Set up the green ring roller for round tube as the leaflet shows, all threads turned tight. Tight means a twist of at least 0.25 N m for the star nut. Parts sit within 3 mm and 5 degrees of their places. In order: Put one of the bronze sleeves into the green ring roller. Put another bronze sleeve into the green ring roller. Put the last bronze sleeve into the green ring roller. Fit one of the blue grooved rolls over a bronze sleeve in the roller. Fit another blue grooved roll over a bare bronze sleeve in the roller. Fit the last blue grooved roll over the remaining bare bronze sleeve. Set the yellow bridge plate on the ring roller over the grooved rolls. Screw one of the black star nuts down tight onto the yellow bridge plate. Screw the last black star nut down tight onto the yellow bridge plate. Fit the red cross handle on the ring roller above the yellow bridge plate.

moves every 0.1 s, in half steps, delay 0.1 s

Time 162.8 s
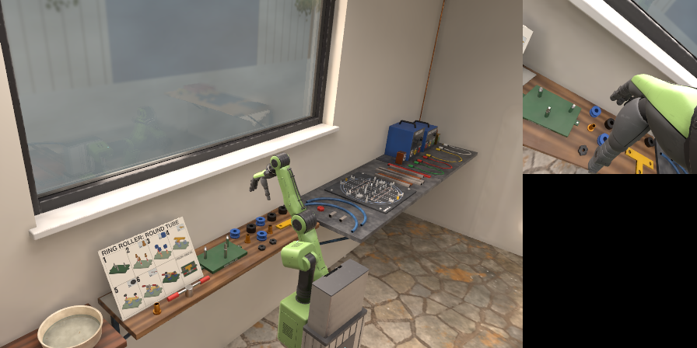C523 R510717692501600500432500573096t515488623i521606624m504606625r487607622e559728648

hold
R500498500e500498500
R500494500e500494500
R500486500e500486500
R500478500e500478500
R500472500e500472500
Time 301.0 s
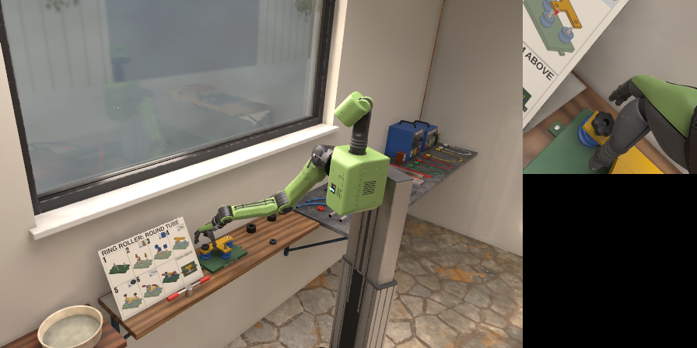C523 R447786683500600501412500547084t515498624i523597626m506597625r490541566e540727690

R499504498506486499500t500512500i501489500m500488500
R501504497506486499500t500513500i500489500m500488500
R501502497508486498500t500507500i500489500m500488500
R501502497508486498500t500504500i500496500m500495500
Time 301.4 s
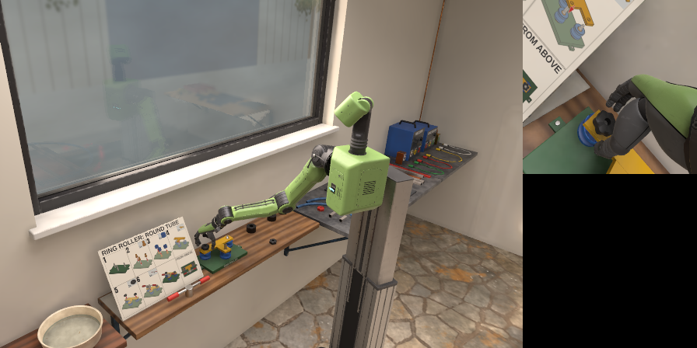C523 R447787683501600505408499539058t515511624i524584626m506585625r490541566e541727690

R498504496506486499500t500503500i500495500m500495500
R498504496506486499500t500498500i500499500m500499500
R499504498506486499500t500505499i500496499m500496499r500500499
R499502498508486498500t500501500i500499500m500499500r500499500
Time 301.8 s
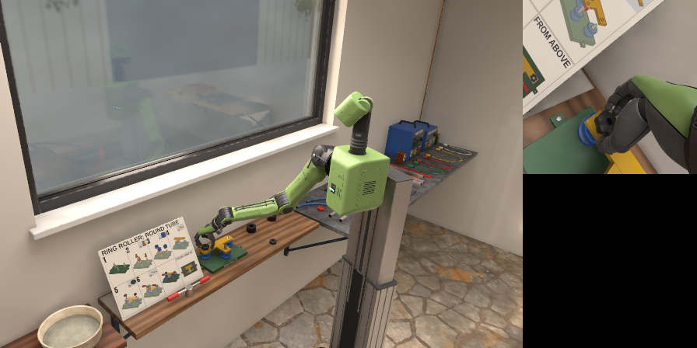C523 R447788683501600510404498529047t515516624i524578626m506578625r490541566e541727690

R501502497508488498500t500506500i500496500m500497500
R501500497504492500500t500500501i500500501m500500501r500500501
hold
Rt500498500i500501500m500501500
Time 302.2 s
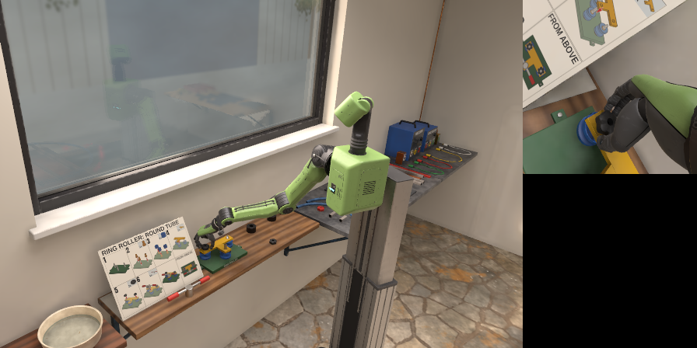C523 R447788683501599515402497521042t515519625i524575626m506576625r490540566e541727690

R500500500500500500500t500503500i500495500m500497500
Rt500506500i500493500m500493500
Ri500493500m500490500
Rt500505500i500498500m500494500
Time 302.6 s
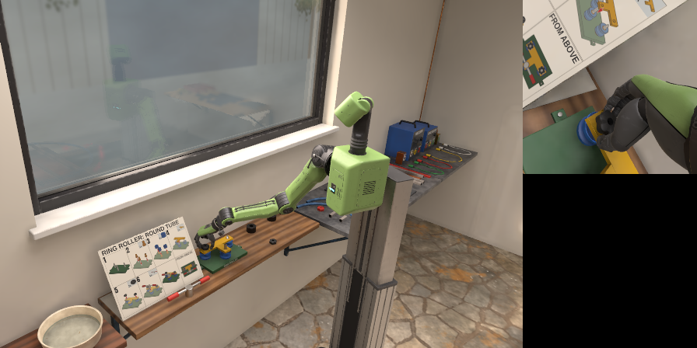C523 R447788683500599515402497521038t515520625i524573626m506573626r490540567e541727690

Rt500504499i499495499m500498499r500500499
Rt501518496i499490498m500493497r500500497
Rt503529490i498484495m499487494
Rt503533488i498481494m499484493r500500497
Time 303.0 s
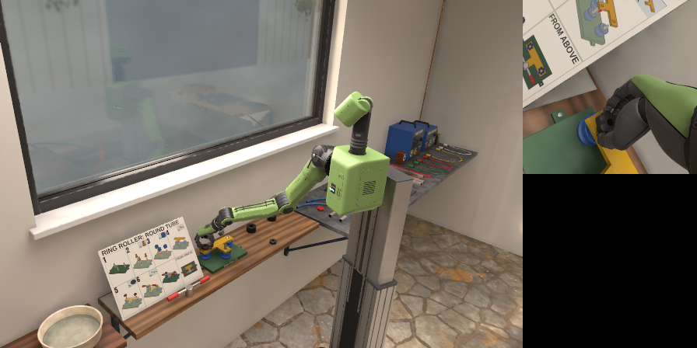C523 R447788683500599515402497521032t515523624i524570626m506571626r490540564e541727690

Rt503531489m499484494r500500497
R500500500496508500500t502523493i498485496m500488496r500500497
R501500502489520501500r500500497
R501500502486528503500r500500497
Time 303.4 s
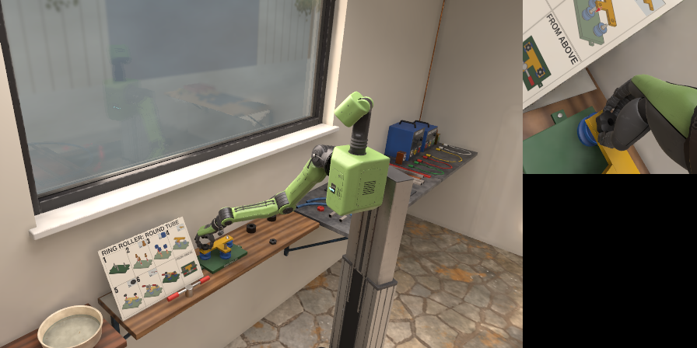C523 R447788683501599511404498527032t514524624i524570626m506571625r490540561e541727689

R502500504484530504500t503527492i498484496m500486496
R502500504484530504500t504530490i498483495m500485495r500501497
R502500504486530503500t504533489i497481495m499483494
R501500502486530503500
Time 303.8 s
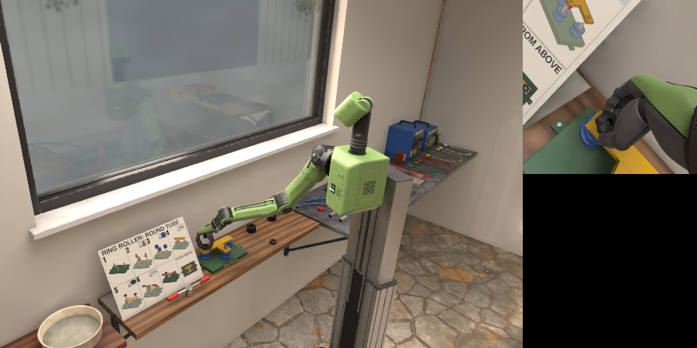C523 R447788683500600501410499544031t514524624i525569626m507571625r490541558e540727690

R501500502486528503500r500501499
R503500501490520503500t505533488
hold
Rt507533488m500485495r499501499
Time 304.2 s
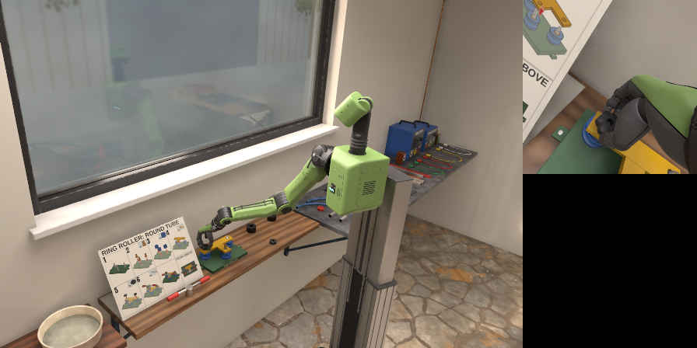C523 R447788683497600493419502558031t513523624i524569626m505570625r490542556e540727690

hold
hold
R502500499496510500500
R503500501491520500500
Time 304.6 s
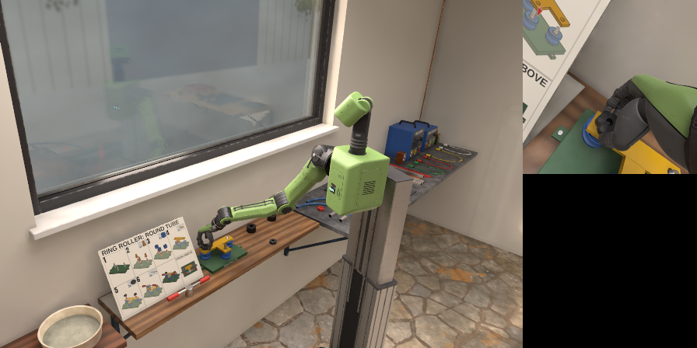C523 R447788683497600493419502558031t514523624i524569626m505570625r489543556e540727690

R503500501489526501500
R503500501489526501500
R502500499491520500500
hold
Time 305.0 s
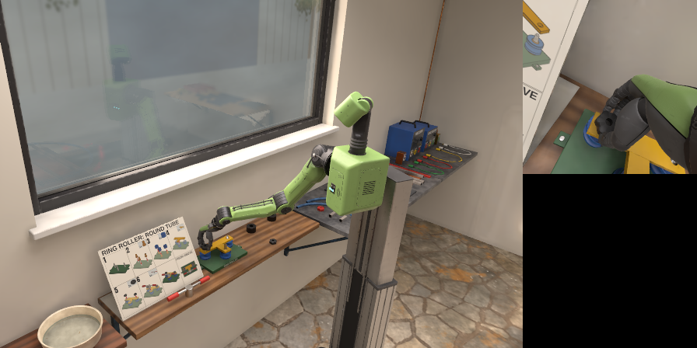C523 R447788683494599486431506572031t513523624i524569626m505569624r489543556e539726689

hold
Rt506529491i497484495m501488496
Rt502513498i499493499m500495499
Rt500499500i500501500m500501500
Rt500498500i500502500m499502500
Rt500498500i499503500m500503500
Rt500497500i499504500m500504500
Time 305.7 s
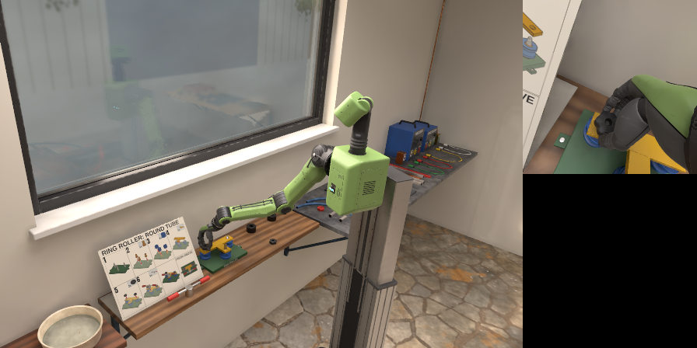C523 R447788684494599485432507573035t513521625i525571626m505571625r489543556e539726689

Rt501494499i499507499m500507500r500499504
Rt501496500m501505501r500499505
Rt501498500i500502500m501501501r501499505
Rt501501500i500499500m501499500r501499505
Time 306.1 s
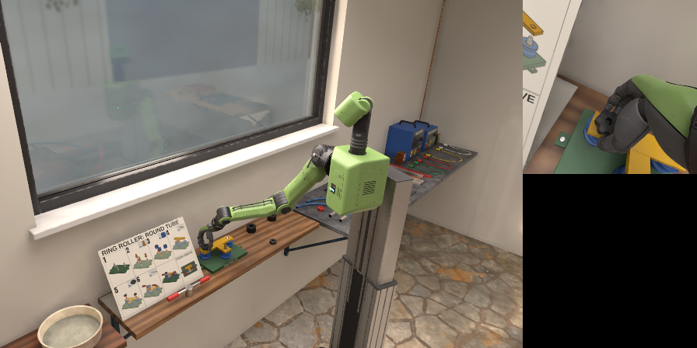C523 R447788683495599485432507573046t514516624i524577626m505577625r489542559e539726689

Rr500499505
R499498498504488500500r500499504
R501500497510476497500r500499503
R503500496516468496500
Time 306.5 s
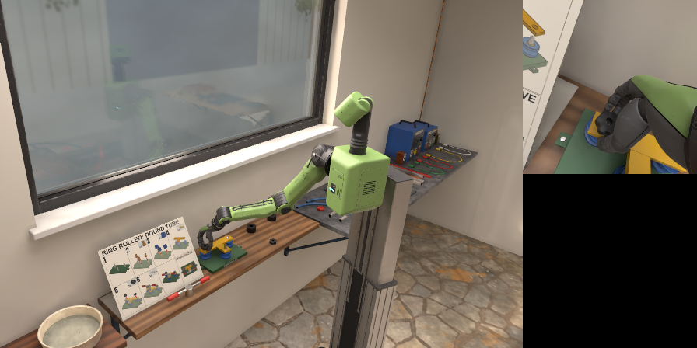C523 R447788683495599487428506569044t515517624i524576626m506576625r490541565e539726689

R503500496516466496500
R501500497516466496500
R501500497516466496500
R500500496517466498500
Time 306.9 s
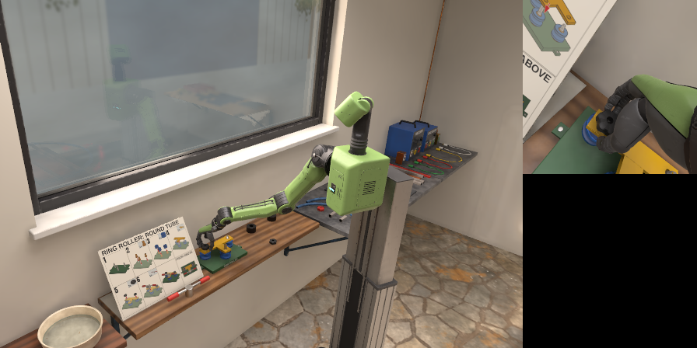C523 R447788683500600496415502553044t515517624i524576626m506576625r490540566e540727689

R501500497517466498500
R499500498517466498500
R499498498517468498500
R499498498513478498500
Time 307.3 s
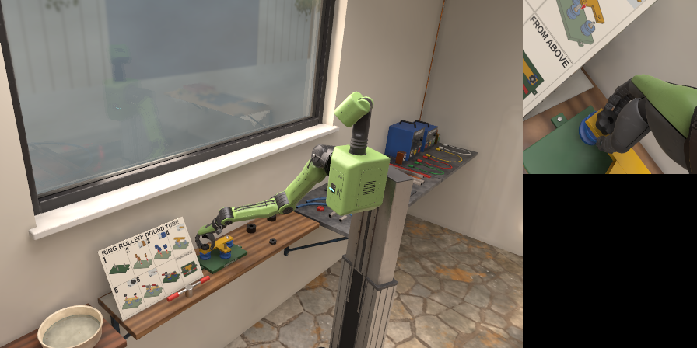C523 R447788683501600509405498531044t515517624i524576626m506576625r490540566e541727690

hold
hold
Rt500502500i500497500m500498500
Rt500511500i500489500m500490500
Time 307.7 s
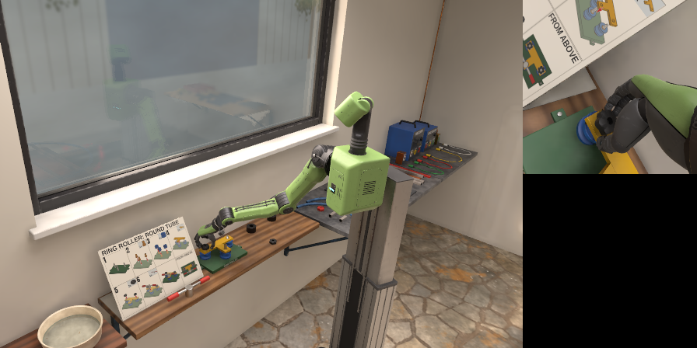C523 R447788683501599515402497521043t515517624i524576626m506576625r490540566e541727690

Rt501506500i500497500m500498500
Rt501515497i499493498m500494498r500500497
Rt502524492i498488496m500490495
Rt503528490i498485496m500487495r500500497
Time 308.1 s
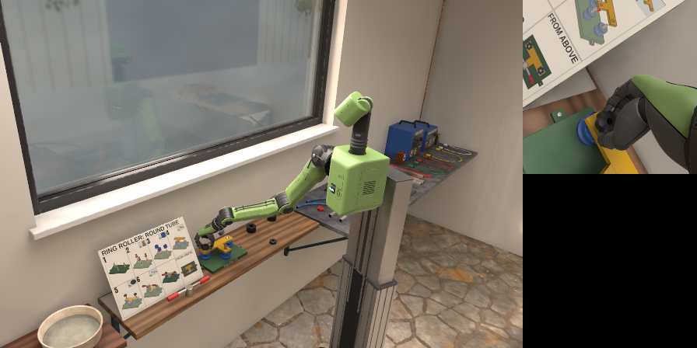C523 R447788683501599515402498521033t515524624i524573625m506572625r490540565e541727690

Rt503529490i498482496m499484495r500500497
R500500500496508500500r500500497
R501500502489520501500
R501500502486528503500r500500497
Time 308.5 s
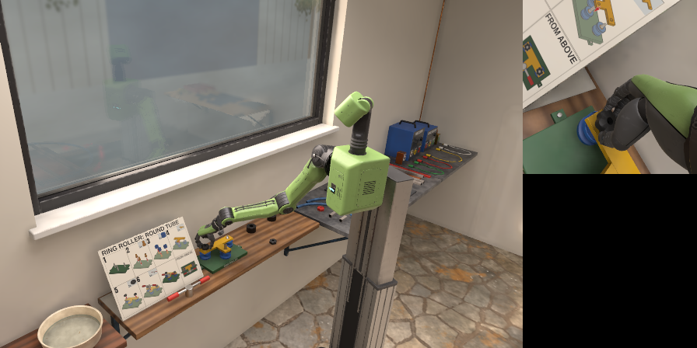C523 R447788683501599511404498527031t514525624i524571625m505571624r490540561e541727690

R502500504484530504500
R502500504484530504500
R503500505486530503500t507529490r500501498
R503500505486530503500
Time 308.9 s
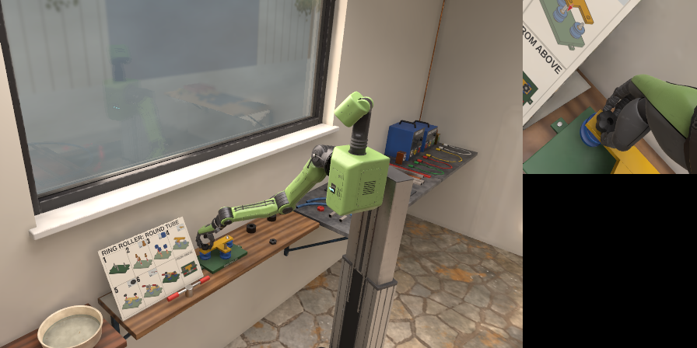C523 R447788683500600501410499544030t511525623i525571625m505571624r490540558e541727690

R502500504486530503500
R502500504489522501500t509529490r500501499
hold
Rt511529490r500501499
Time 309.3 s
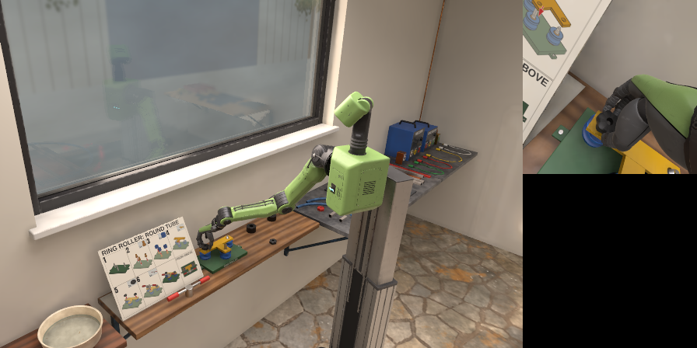C523 R447788683497600493419502559030t510525623i525570625m505570624r490542557e540727690

hold
hold
R504500503496510500500t512530489i496484495m500487496r500501500
R504500503491520500500
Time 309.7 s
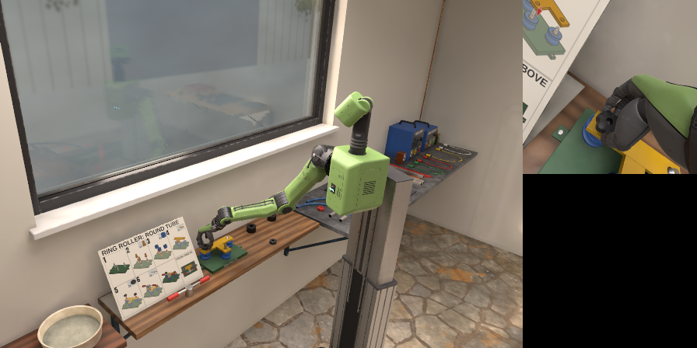C523 R447788683497600493419502559030t511525624i525570625m505570624r490542556e540727690

R502500504489526501500
R502500504489528501500
R504500503491520500500
Rt513530489
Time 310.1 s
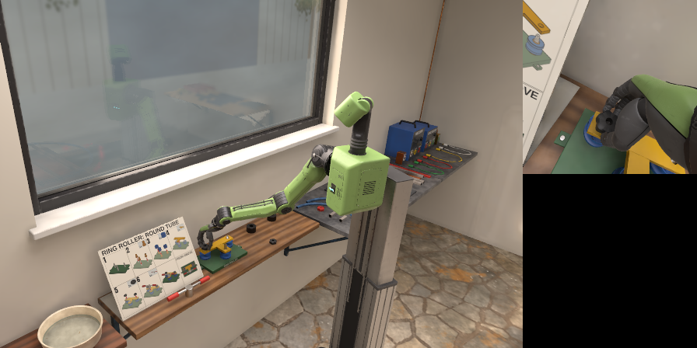C523 R447788683494599486430506571030t511525624i525570625m505570624r490543556e539726689

R504500503499504498500
hold
Rt511526492i497485496m500490497
Rt503511498i499493499m500496499
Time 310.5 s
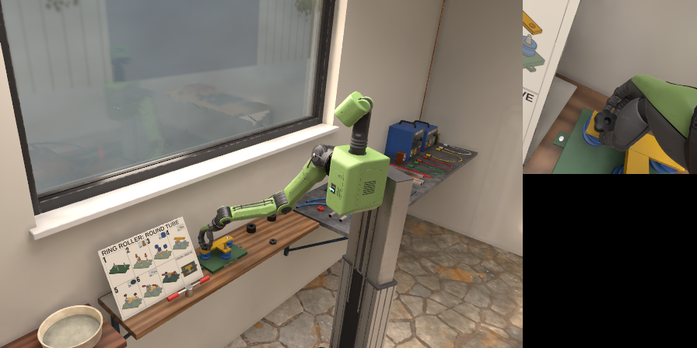C523 R447788684494599486431507573032t513523624i525572626m505570624r490543556e539726689

Rt498500500i501500500m500501500
Rt498498500i501502500m500503500
Rt499498500i500503500m500504500
Rt500497500i500504500m500505500
Rt501494500i499505500m500505501r500498504
Rt502495500i499502500m500503501r500498506
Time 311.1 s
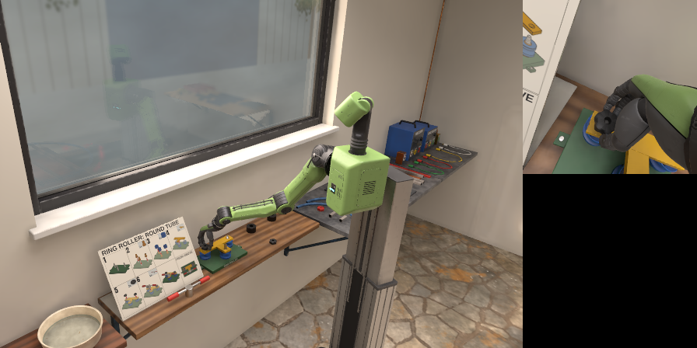C523 R447788684495599486432507573039t512521624i525575626m505574624r490543556e539726689

Rt502497500m501501501r500497507
Rt502499500i499499500r500499505
Rt501500500r500500504
R499500498504490500500
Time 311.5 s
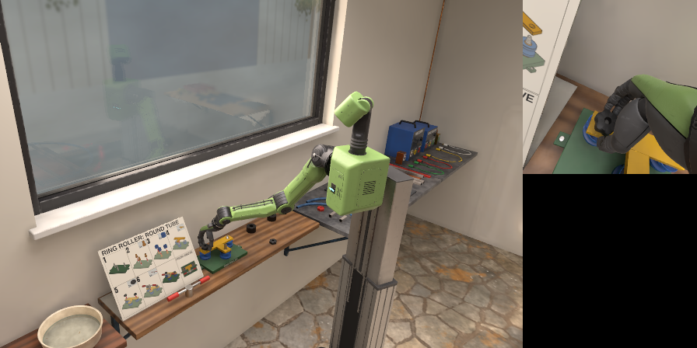C523 R447788683495599485432507573044t514517624i524576626m506576625r490540564e539726689

R500500496510476497500r500500502
R500500496514466497500
R500500496516464496500
R500500496516466496500
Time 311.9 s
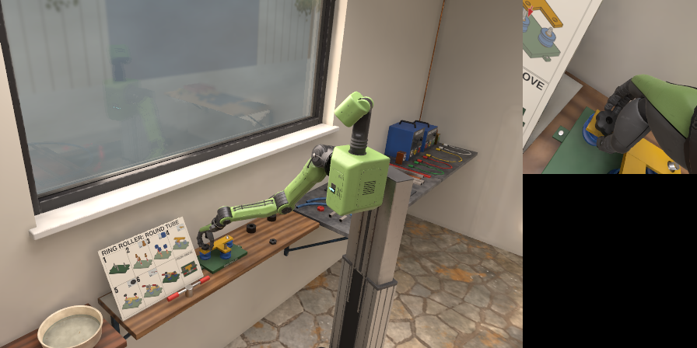C523 R447788683498600492420503560044t515517624i524576626m506576625r490540566e540727689

R500500496516466496500
R500500496516466496500
R501500497517466498500
R499500498517466498500
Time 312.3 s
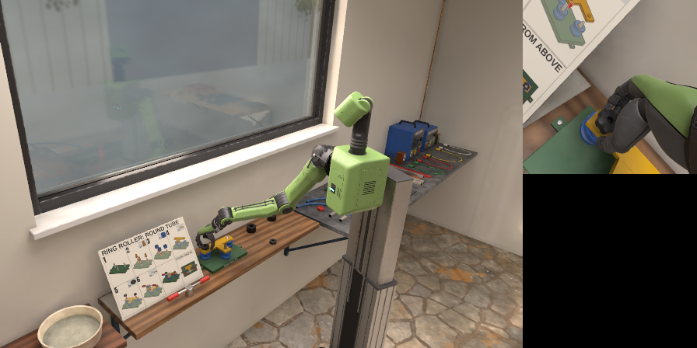C523 R447788683501600504408500540044t515517624i524576626m506576625r490540566e541727690

R499500498517468498500
R499500498513478498500
hold
hold
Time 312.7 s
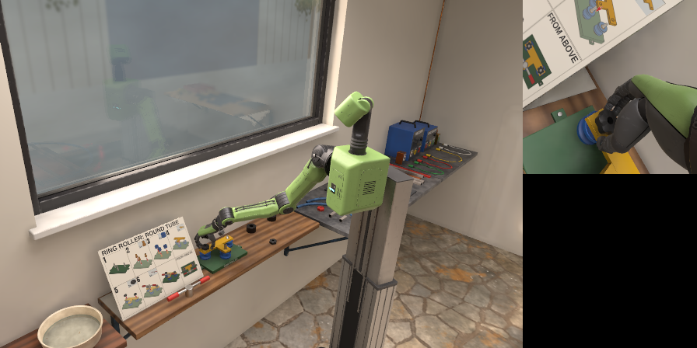C523 R447788683501599515402498521044t515517624i524576626m506576625r490540566e541727690

R499500498500500500500t500502500i500497500m500497500
Rt500511500i500489500m500489500
Rt501506499i500497499m500497499
Rt502515497i499493498m500494498r500500497
Rt503524492i498488496m499490495
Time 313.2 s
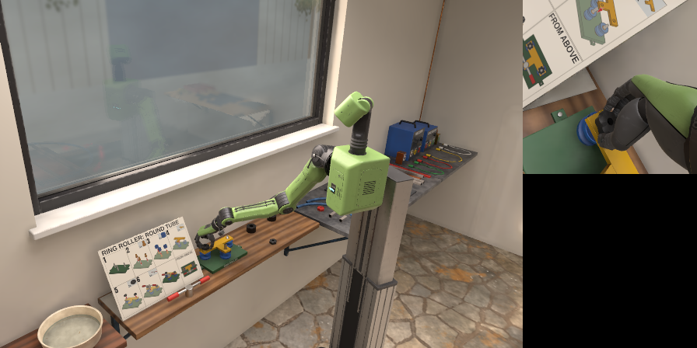C523 R447788683501599515402498521035t515523624i524573626m506572625r490540566e541727690

R502498499t503528491i498485496m499487495r500500497
Rt503529491i498483496m499485495r500500497
R500498500494510501500i498482496r500500497
R501498502487520502500
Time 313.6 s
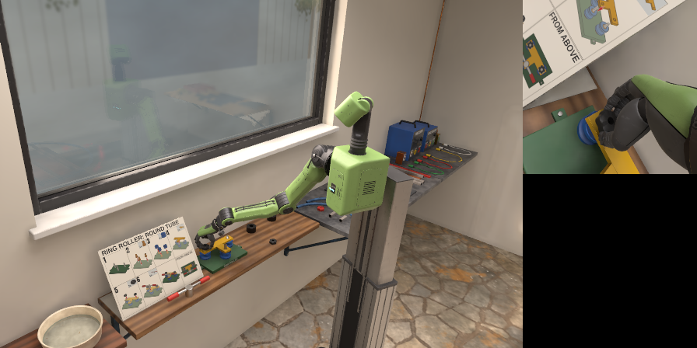C523 R447788683501599515402498521031t515525623i524572625m506571624r490540563e541727690

R502498504486528503500t504528490r500500497
R502498504486530503500
R502498504486530503500
R503498505486530503500t508529490m500485495r500501498
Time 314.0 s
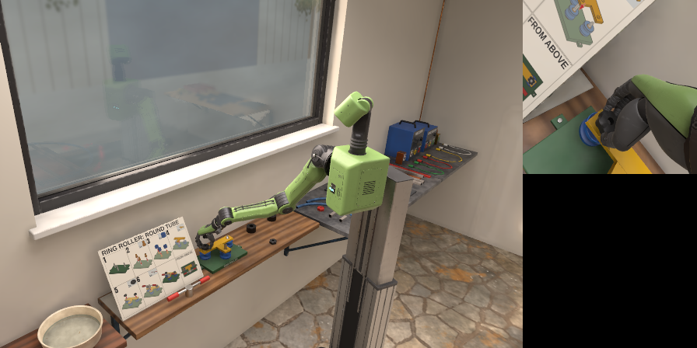C523 R447788683501600505407499537031t511525623i525571625m506571624r490540559e541727690

R503498505486530503500
R505498504486530503500t512529490i497485496r500501498
R505498504490522503500
Rt515529490m499484495r500501499
